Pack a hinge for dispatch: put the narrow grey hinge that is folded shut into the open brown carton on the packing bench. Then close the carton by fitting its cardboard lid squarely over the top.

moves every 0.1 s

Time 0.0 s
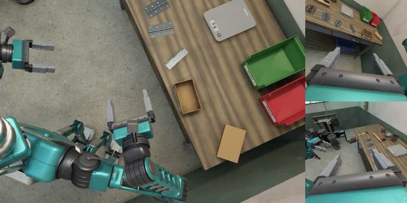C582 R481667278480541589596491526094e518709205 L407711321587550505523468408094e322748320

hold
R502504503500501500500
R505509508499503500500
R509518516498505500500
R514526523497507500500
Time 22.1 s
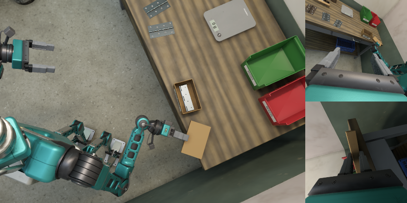C582 R538775248592523469479597507022e459772197 L407711321587550505523468408094e322748320

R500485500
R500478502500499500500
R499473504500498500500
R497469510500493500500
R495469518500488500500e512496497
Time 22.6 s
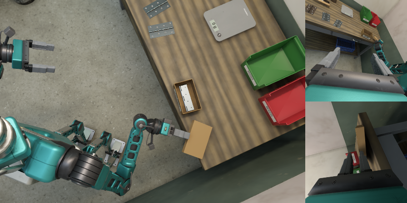C582 R537761252595523477478597505022e462772198 L407711321587550505523468408094e322748320

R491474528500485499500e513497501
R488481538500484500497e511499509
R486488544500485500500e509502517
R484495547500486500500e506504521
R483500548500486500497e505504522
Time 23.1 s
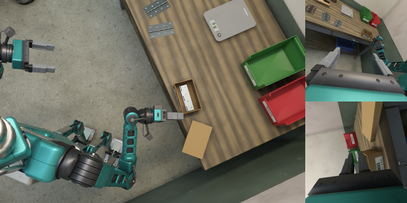C582 R529753274597523504477597499014e468772204 L407711321586550505523468408094e322748320

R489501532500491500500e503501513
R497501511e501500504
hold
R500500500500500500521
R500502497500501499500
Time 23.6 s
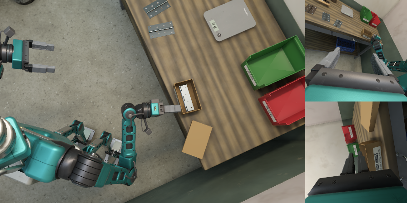C582 R527754280597522509478597498014e469772208 L407711321587550505523468408094e322748320

R501506491500503499500
R502512482500506497500
R503517475500509496500
R503521469500512495500
R503525464500514494500
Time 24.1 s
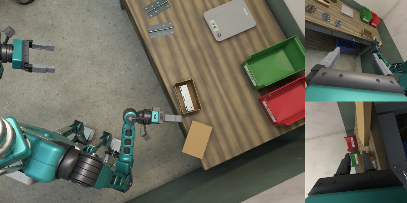C582 R529762267599515493485599501035e464772201 L407711321587550505523468408094e322748320

R504527461500514494500
R506527461499513494500e491496483
R508523466499512495500e496497490
R510516475499511496500
R509509485499509497500
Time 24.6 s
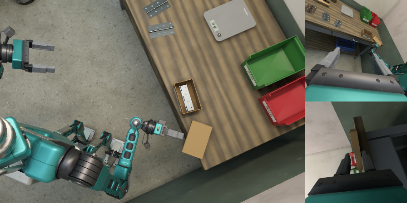C582 R533774249595505471495600502035e459771194 L407711321587550505523468408094e322748320

R507505493499506498500
R504502497500503499500
R502501499
R501500500500501500500
R500500500
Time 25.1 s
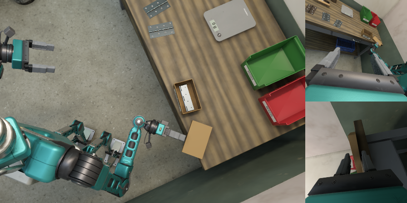C582 R535775248594503466497600501035e460772197 L407711321587550505523468408094e322748320

hold
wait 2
R504500499
R507500498
R508500497
R507499497
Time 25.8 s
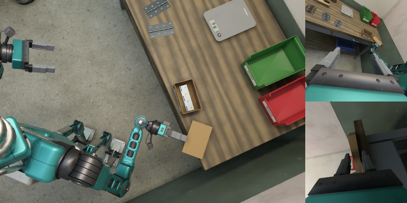C582 R537775247594504466497600501035e461771196 L407711321587550505523468408094e322748320

R504499498
R502500500
hold
R500500500500499500497
R499500500500499500496
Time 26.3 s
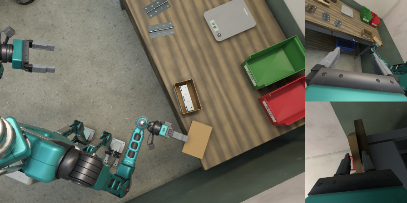C582 R538775247594504466497600501035e461771196 L407711321587550505523468408094e322748320

hold
R500500500500500500497
hold
R500500500500500500497
hold
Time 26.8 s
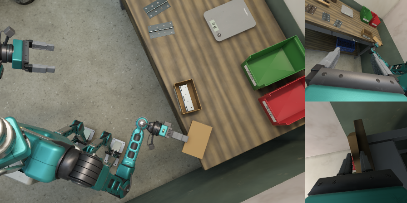C582 R538775247594504467497600501026e461771196 L407711321587550505523468408094e322748320

R500500500500500500497
hold
R500500500500500500497
hold
hold
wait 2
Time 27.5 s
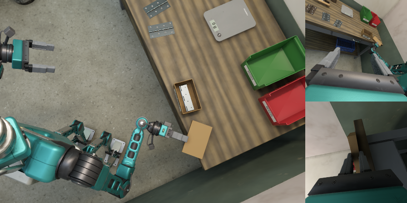C582 R538775247594504467497600501021e461771196 L407711321587550505523468408094e322748320

R500494500
R500489500
R500488500
R500490500
R500493500
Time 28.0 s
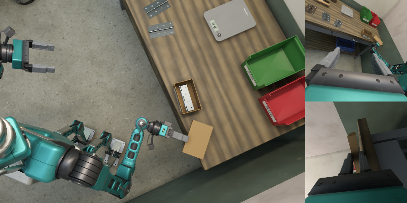C582 R538770247594504467496600501021e462771195 L407711321587550505523468408094e322748320

hold
hold
hold
hold
R500492500
R500484501
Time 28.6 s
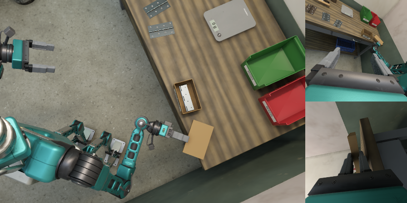C582 R538767247594504467497600501021e462771195 L407711321587550505523468408094e322748320

R499478506500498501500
R498475512500494501500e510497500
R498474520501489502500
R497476526501486504500
R495480532500484504500
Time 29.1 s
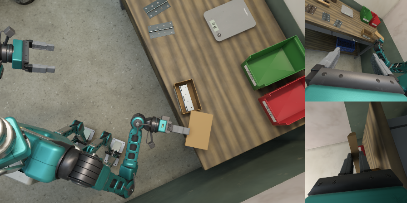C582 R536754257598509484491600501021e467769196 L407711321587550505523468408094e322748320

R494486536500484504500
R494492538501485504500
R493496540500486503500
R492500539500486503500
R493503538500487504500e510499513
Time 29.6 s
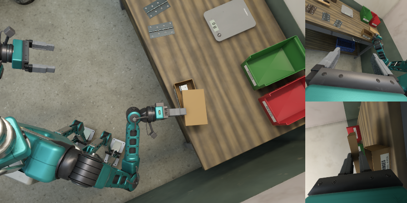C582 R532751278598516512484599498021e471770203 L407711321587550505523468408094e322748320

R494505533500488503500
R495507527499489503500
R496507517499491502500
R498505509500494501500
R499504504500497501500
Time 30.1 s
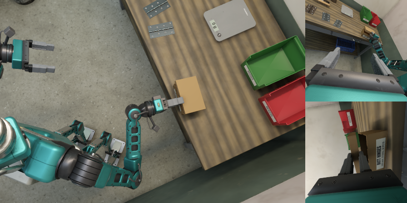C582 R530754289594520527481598494021e474769205 L407711321587550505523468408094e322748320

hold
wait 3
R500501500
R499503500
R499505500
R499506499
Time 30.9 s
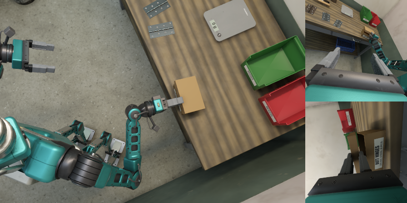C582 R530756289594520527481598494021e474769205 L407711321587550505523468408094e322748320

R498504499
R498503499
R498503500501500498500
R498504500501499497500
R499504500501499496500
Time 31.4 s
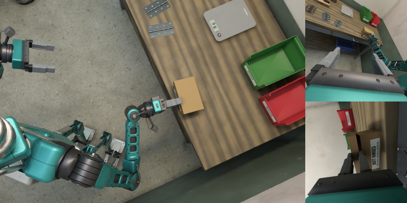C582 R529758289594518528483598495021e473769203 L407711321587550505523468408094e322748320

R500504499501500495500
R500504500501500495500
R499504500501500495500
R499505500502500495500
R499505500502500496500
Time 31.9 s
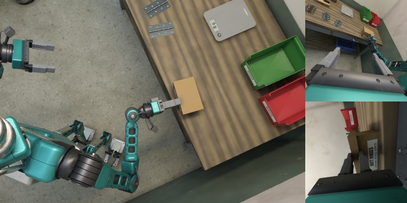C582 R529760289596508528493600498021e471769201 L407711321587550505523468408094e322748320

R500505500501500497500
R500505500500500498500
R500505500500500498500
R500505500501500498500
R500505500
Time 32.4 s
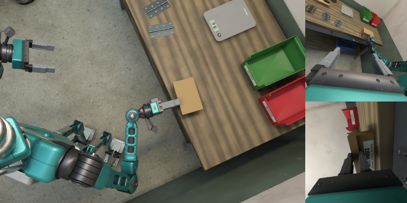C582 R529763289596503528497600499021e470769200 L407711321587550505523468408094e322748320

R500505500
R500505500
R500507500
R500507500
hold
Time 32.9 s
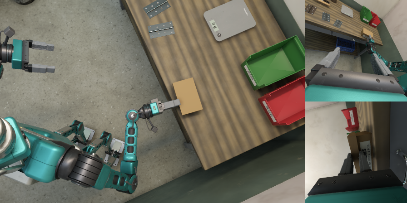C582 R529765289596502528498600500021e470770200 L406711321587550505523468408094e322748320

hold
R500501500
hold
R500501500
R500501500500500500500
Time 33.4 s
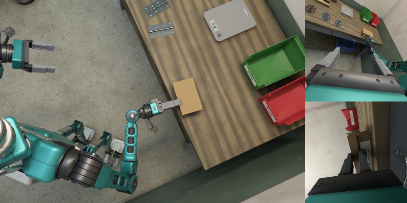C582 R529765289596502528498600499021e470770200 L407711321587550505523468408094e322748320

hold
hold
R500501500499500501517
hold
hold
